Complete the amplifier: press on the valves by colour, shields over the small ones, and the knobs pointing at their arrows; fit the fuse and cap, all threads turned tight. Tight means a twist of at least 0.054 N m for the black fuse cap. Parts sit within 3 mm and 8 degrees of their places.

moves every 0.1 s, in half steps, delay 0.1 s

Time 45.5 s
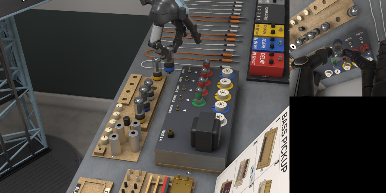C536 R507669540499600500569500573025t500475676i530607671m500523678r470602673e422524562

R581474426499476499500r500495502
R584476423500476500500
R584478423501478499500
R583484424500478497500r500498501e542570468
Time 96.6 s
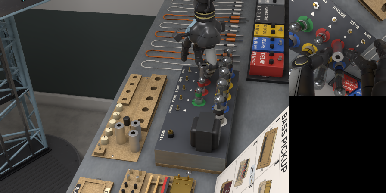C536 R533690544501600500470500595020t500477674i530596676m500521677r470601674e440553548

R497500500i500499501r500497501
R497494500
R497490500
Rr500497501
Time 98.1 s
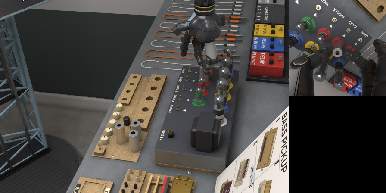C536 R532684544501600500469500595026t500474675i530595677m500523677r470596676e437549549

R433484448i500515492m500504501r500514492
R419500440501504501500i500522487r500520488
R415506436t500499501i500522486r500520487
R412510433t500499501i500514490m500501500r500515489
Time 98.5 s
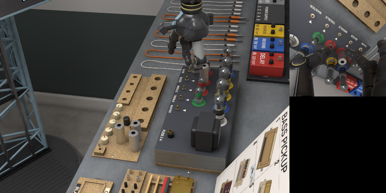C536 R520680535500600499471501596033t500471675i530607670m500527678r470608670e429542544

R413510434500502500500i500509492m500501500r500510492
R413512434500504500500t500499500i500506495
R416510434
R416510434i500502498
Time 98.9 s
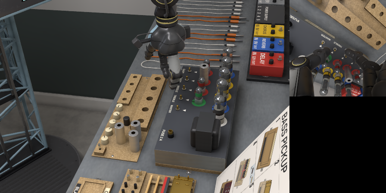C536 R502682521501600500473501596035t500470676i530622659m500528678r470623658e418536537

R416510434500502500500r500501499
R413510434501504501500i500501499
R412512436501504501500i500503497
R415516436e458492474
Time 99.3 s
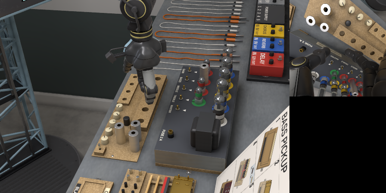C536 R483685506500600500475500597036t500469676i530622660m500528678r470624657e405533528

R420522439499502501500i500504496e465496475
R438530452499504501500
R457538467
R478534485
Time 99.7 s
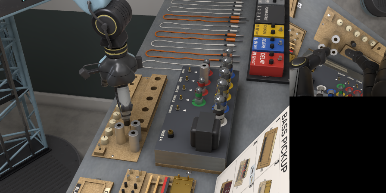C536 R468690495500600500477500597036t500469676i530622660m500528678r470624657e400534523

R493526496
hold
hold
hold
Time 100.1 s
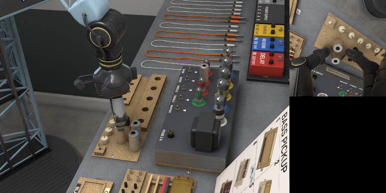C536 R466695494500600500477500597036t500469676i530622660m500528678r470624657e400536521

hold
R500516500
R499532499
R497542500
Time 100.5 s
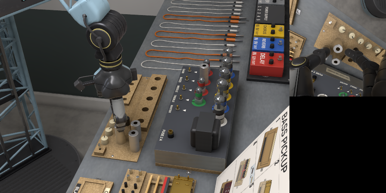C536 R466696494500600500477500597036t500469676i530622660m500528678r470624657e401536521

R499540501t500501500i500503497m500498500
R500526503t500505500m500495500
R500512500t500508500
Rt500505500m500495500
